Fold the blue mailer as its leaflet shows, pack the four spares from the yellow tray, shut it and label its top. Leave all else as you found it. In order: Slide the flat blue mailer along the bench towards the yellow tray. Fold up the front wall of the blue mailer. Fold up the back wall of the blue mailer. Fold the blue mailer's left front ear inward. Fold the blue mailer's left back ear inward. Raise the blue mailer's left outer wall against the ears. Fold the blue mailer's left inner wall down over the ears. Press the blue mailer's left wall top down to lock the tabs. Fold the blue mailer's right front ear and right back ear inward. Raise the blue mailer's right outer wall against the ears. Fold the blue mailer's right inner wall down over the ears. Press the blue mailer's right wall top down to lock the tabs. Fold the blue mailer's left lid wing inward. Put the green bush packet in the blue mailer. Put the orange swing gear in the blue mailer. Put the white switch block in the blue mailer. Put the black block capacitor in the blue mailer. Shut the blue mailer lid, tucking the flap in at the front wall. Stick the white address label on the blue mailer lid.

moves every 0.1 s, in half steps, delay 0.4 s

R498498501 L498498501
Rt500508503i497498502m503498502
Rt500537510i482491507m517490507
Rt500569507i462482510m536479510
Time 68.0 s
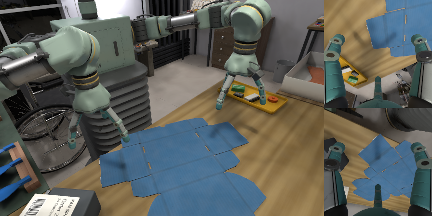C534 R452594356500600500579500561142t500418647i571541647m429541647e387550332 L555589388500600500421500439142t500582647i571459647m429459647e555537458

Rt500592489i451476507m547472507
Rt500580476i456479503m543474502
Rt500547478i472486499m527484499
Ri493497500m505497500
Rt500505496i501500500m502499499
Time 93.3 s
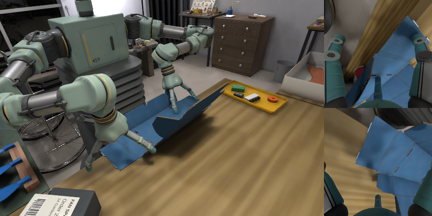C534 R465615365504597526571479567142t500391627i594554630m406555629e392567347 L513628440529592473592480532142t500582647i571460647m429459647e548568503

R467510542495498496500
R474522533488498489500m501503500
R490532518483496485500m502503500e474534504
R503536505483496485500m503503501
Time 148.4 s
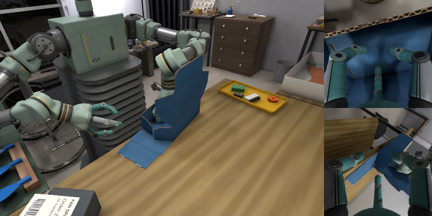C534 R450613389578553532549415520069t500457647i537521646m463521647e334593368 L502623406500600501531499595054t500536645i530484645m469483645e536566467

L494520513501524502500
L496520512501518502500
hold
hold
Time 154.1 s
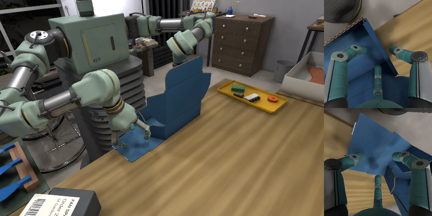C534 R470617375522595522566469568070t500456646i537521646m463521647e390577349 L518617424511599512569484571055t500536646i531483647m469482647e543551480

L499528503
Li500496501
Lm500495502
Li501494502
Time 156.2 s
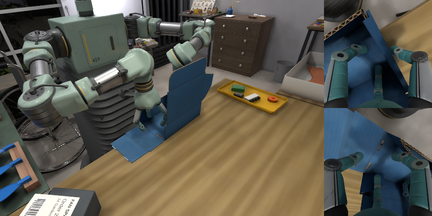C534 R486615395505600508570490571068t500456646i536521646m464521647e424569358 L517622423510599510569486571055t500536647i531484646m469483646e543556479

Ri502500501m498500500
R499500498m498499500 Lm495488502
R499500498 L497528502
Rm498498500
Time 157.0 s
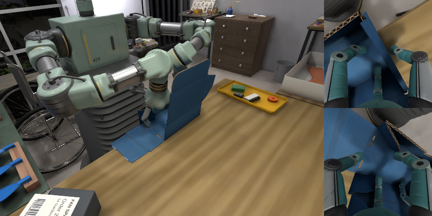C534 R489614396492598518570493571072t500457646i538523647m463523646e429567360 L518622423510599510569486571056t500536647i531482646m470482646e543556480

R459500469483502480500i500499500 Li502488502
R453498463482502478500 Li503490503
R450498458487502480500 Lm497493503
R447498453497502483500 Li504491503
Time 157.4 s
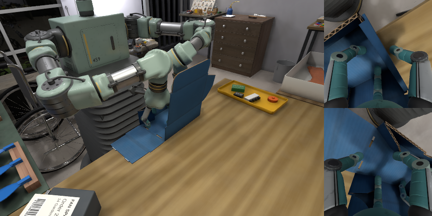C534 R488615395495599516570492571071t500457646i538522647m462522647e427567359 L518622423510599509569487571058t500536647i530479646m468480646e543556480

R443498451506504484500 Li504492503m498495503
R437496457514506481500 Li505492503
R438494477523512473500i503499499m499500500 Li505493503m498496502
R439494501531516464500m499501500 Li505494503m498496502
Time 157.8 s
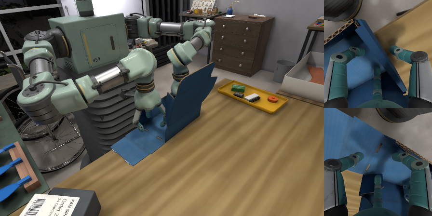C534 R481615389505600508570491571069t500457646i536522647m463521647e415569353 L518622423510599509569487571059t500536647i529477646m467478647e543556480

R443492519537520458500i500500499m500501500 Li506494503m498497502
R445492525538522455500i499501500m501501500 Li506495503
R447492529538522455500 Lm499497501
R449494532537522453500 Li507496502m499497501
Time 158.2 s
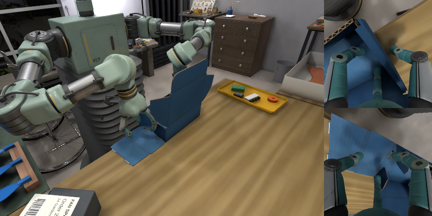C534 R472614384517597515571477567071t500457646i538521647m462521647e396576349 L518622423510599508569487571058t500536647i529478647m468479647e543556480

R456496535534522453500 Li508496503m499498501
R460500537533524451500 Li508497503
R466502540531524452500 Li508497503
R471504540528522454500 Li509497503
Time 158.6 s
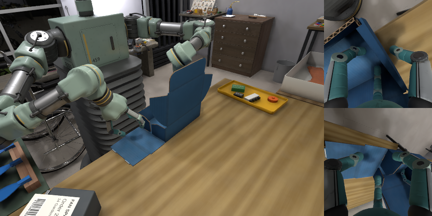C534 R464613388543585530568447551071t500457646i537522646m462522647e373589353 L517622422510599509569487571057t500536647i529479647m468480647e543557480

R482502531520516468500 Li509497503
Lm499498501
R500500507505504492500 Li510498503
Lm500498501
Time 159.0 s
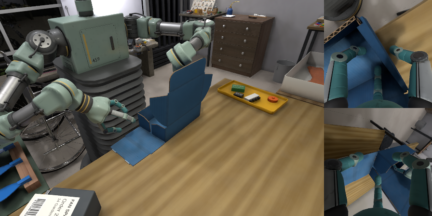C534 R458612394568564536556423531070t500457646i537522646m463522647e351600363 L517622422510599509569487571057t500536647i529480646m468481647e543557480

Li511498503
Li511499503
hold
hold
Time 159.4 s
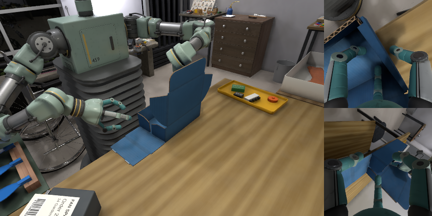C534 R457613397577553536548415523070t500457646i537522646m463522647e345603368 L517622422510599509569487571056t500536647i530480646m468482646e543557480

R505528490500498500500 L498528508i511499504
R514554477500496500500 L497528502505498497500
R529566463500494500500 L496528498i512499504m500498502
R542554454 L495528496505496497500
R546522457 L496528498m499495502
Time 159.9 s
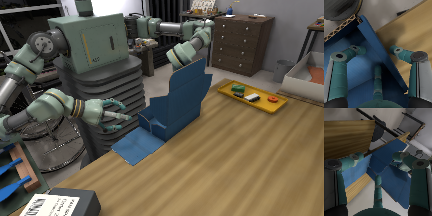C534 R457614396577553536547415523070t500457646i537522646m463522647e345603368 L517622422510599509569487571056t500536647i530481646m469482646e543557479

R540486465498498501500 Lm498493502
R531452478 Li511493504m497491502
R523430481500496500500 Lt500498500i512492504m497490502
R508510497502500503500 L510506494501500502500i512491504 B500500500
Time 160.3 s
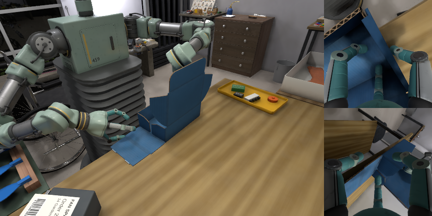C534 R461623390576553538547415524070t500457646i537522646m463522647e348606369 L516622421510599510567486573053t500537647i532487646m470487646e542557477

L508506495i512490504m497492502
L507506496m496492501
Lm495495501
Li508490501
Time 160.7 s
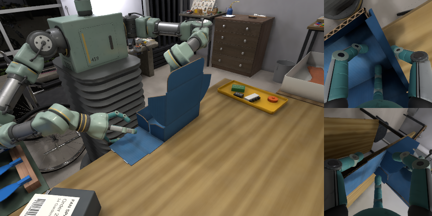C534 R461622388576554537548416525070t500457646i537522646m463522647e350606368 L515622421510599510567486573054t500537647i532487647m471483647e541557476

R502502496500500500500 Li507490501m497499500
Re498490494 Li507489501m498500500
Li504490501m498501500
Re497480488 Li502491501m499502500
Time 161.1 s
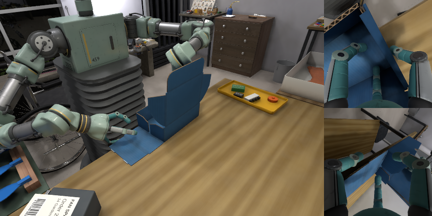C534 R461622388575555537549416524070t500457646i537522646m463522647e349605368 L516622420509599509568487572059t500536647i535485648m469477648e542557477

Re499504503 Li500491501m499503500
Li498491500m499504500
Li497491500m499504500
Li496492500m499505500
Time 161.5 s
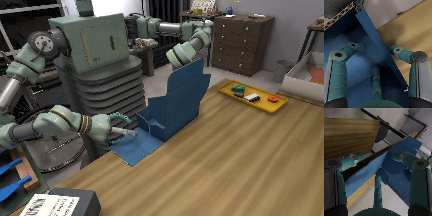C534 R462623387575555537549416524070t500457646i537522646m463522647e350604367 L517622420509599510568487572062t500536647i538482648m469477647e542556477

Lm499504500
R501500502 Li498497501m500503500
Li498498501
Li498499501
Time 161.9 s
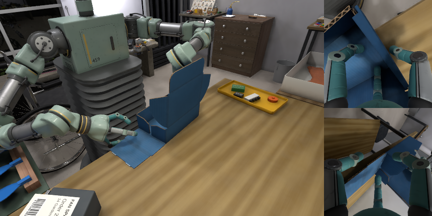C534 R462623387575555537549416524070t500457646i537522646m463522647e349605367 L516622420509599509568487572060t500536647i534478647m468481647e542557477

Re498478485 Li498500501m502501500
Re495456473 Li498501501
Re494440464
Re496436464 Li498502501m502500499
Re500438467 Li498502501m502499499
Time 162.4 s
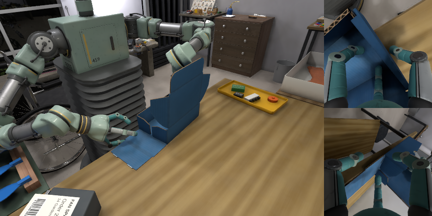C534 R462623387575555537549416524070t500457646i537522646m463522647e349605367 L516622420509599509568487572059t500536647i533478646m467483647e542557477

Re501440468 Li497503501
Re503444472 Lm500499500
Re507446474 Li497504501m499499501
Re507448477
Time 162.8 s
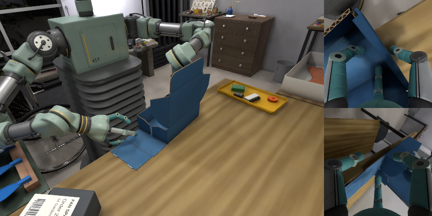C534 R462623387575555537549416524070t500457646i537522646m463522647e348595362 L516622420509599510568487572057t500536647i532479646m469484646e542557477

Re509450477 Li499503501
Re510452479 Li499504501
Re513452480
R499498503e510454482 Lm499499500
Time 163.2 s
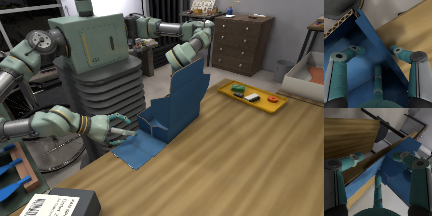C534 R462623387575555537549416524070t500457646i537522646m463522647e348586357 L516622420509599510568487572056t500536647i531480647m469483646e542557477

Re510464486
hold
Li500504500
Lm500499500
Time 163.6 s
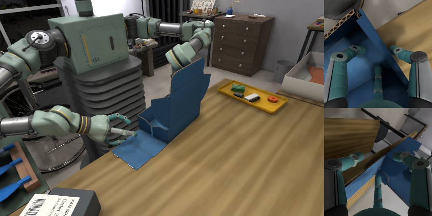C534 R462623387575555537549416524070t500457646i537522646m463522647e349578354 L516622419509599510568487572056t500536647i531481647m469483647e542557477

hold
hold
R497498507 L496506512
R494498509 L488508519t500499499
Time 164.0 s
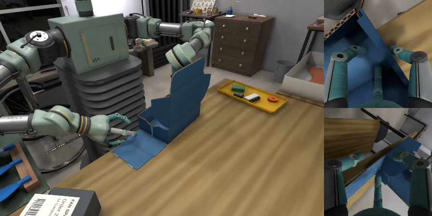C534 R462623387575555537549416524070t500457646i537522646m463522647e350575353 L516622419509599510568487572055t500536647i530482647m469482646e542557477

R490498514 L483508525i501503501
R490498514 L478510526i502502501
L482516523m501498501
R495496508 L487522517i504500502
hold
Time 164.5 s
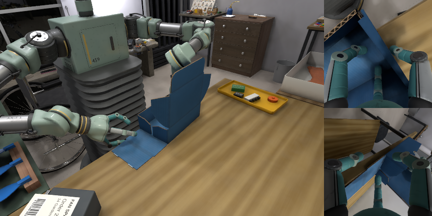C534 R461623387575555537549416524070t500457646i537522646m463522647e349575353 L515622421510599509568487573055t500537646i529484646m468483646e542557478

L496522509i506499502m502497501
Lt500497500i507498502
Li508497503
Lt500496500i508496503
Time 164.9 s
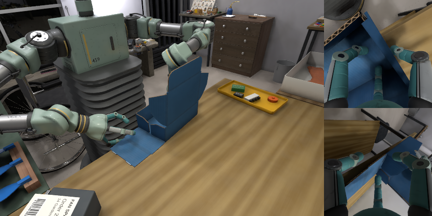C534 R460623389575555537549416524070t500457646i537522646m463522647e348575354 L513622422510599508568487573055t500537646i528485646m467483646e542558478

Li508496503m503496501
R513500499500494500500 Li509495503
R532502494500486500500 Li510494504m503495502
R541490490500482500500 Lt500496500
R532468491500484500500 Lt500495499i511493504
R516446492500490500500 Li512493503m503495501
R505434492500494500500 Li512492504
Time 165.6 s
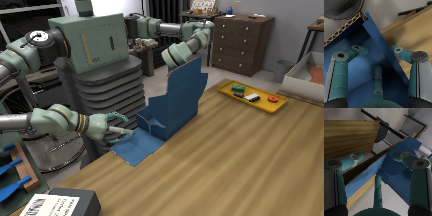C534 R460623388575555538549416525070t500457646i537522646m463522647e350575353 L513622422510599508567488573054t500537647i528485645m468483646e542558478

R501430483500490500500
R506428468502484499500 Li513492503
R517426459500476500500 Lm503496501
R534426460498470501500t500503500 Li514492503
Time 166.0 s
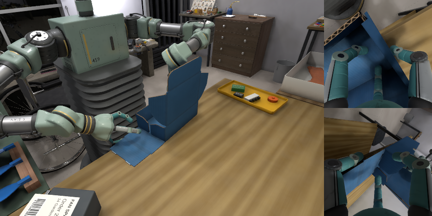C534 R465618387571555544547416529070t500456646i537522646m463522647e354574351 L513622422510599508567488573054t500536647i529484646m468482646e542558479

R546426468495466503500 Li515492503
R557426478495464503500t500504500 Li515492504m503496502
R558428494498470501500t500504500
R554432511504478495500 Li516492504
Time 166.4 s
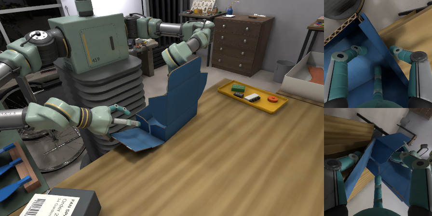C534 R466608382567554550544416532072t500454647i537522646m463522647e358570350 L513622422510599508567488573054t500535647i529483646m468482646e542558479

R549438528512486490500 Lt500497499
R547448544516494488500t500503500 L495524510i516491503
R549458554516498488500 Li517491503
R551470562512500490500 Li517491504m502497501
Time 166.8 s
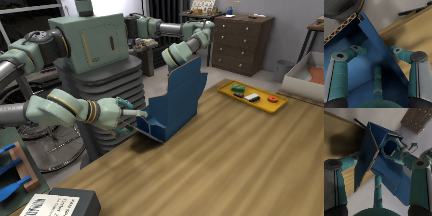C534 R475595379555556562537417541070t500457647i537522646m463522647e372566347 L513622422510599507567488573054t500535647i529483646m469482647e542558479

R554488567 Lt500498500
R554508567501500497500 Li518490504
R547524560497500502500
R536532546492500505500t500502499 Li519490504
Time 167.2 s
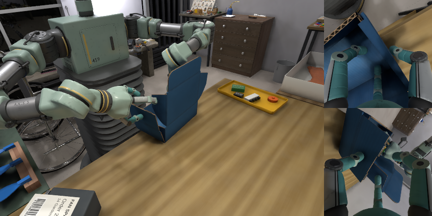C534 R483587386557547567531412535069t500458647i537522646m463521646e379568347 L513622422510599507567488573054t500535646i529483646m469481647e542558479

R509522514493500507500
R472498468 Lt500498499i520489503
R443482432 Lm502497500
R430482416t500497500 Li521489503
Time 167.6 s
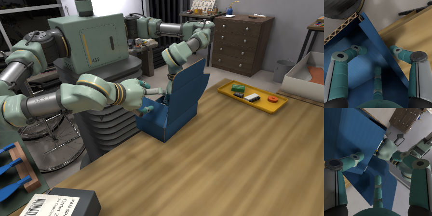C534 R490589394557547567530412536069t500458647i537522646m463521646e388569347 L513622422510599507567488573054t500536647i529483646m469482647e542558479

R440490431t500497501 Lm502498500
R463496460t500497501
Rt500498501 Li522489504
R496498498 Lt500499500i522489503m501499501
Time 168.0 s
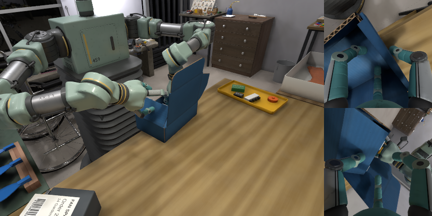C534 R484589388556550566533414538068t500459646i537522646m463521646e381567346 L513622423509599507567488573054t500535646i529483646m469481647e542558479

hold
Li522489503
hold
Rt500501500 Li522489503m500500501
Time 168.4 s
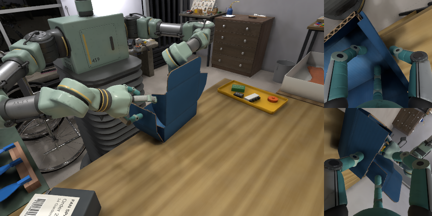C534 R479589383556550566533413538070t500456647i537522646m463521646e377566346 L513622422509599508567488573055t500535646i530482646m470481646e542558479

R498500497 Lt500499500i522488503
R481504477498500501500 Li523488503m499500501
R458510448497500502500
R432516418495500503500
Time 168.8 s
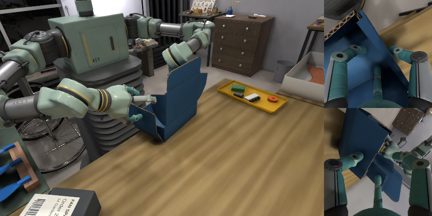C534 R479589383556550566533413538070t500456647i537522646m463521646e376566346 L513622422509599508567488573055t500535646i530483646m470481646e542558479

R415522400495500503500 Lm498501501
R411540393491500508500 Lt500499500
R414558398488500510500 Lt500499500i524487503
R429576417485500514500 Lt500499500
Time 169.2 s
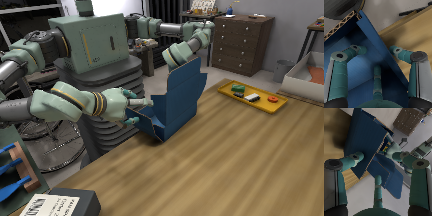C534 R474590376555551565533414539070t500457647i537522646m463521646e372566347 L513622422509599508568488573055t500536647i530483646m470481646e542558479

R448586440485500514500 Lt500499500m497501501
R471588469486500511500e498510501
R489580490489500509500 Lt500499500
R500554500 Lt500500499
